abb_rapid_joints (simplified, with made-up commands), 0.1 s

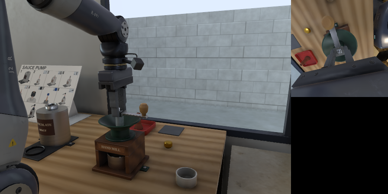R joints -7 13 92 -1 75 -90, 428 40 974, 1 -2 -100, -99 -12 -1, 29. Torso joints 397. Camera -46 -337 1157, 83 50 -23, 51 -86 -2
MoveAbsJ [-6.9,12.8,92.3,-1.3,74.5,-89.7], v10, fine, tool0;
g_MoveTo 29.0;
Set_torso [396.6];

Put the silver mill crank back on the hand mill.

MoveAbsJ [-6.9,12.8,92.5,-1.3,74.3,-89.7], v10, fine, tool0;
g_MoveTo 44.1;
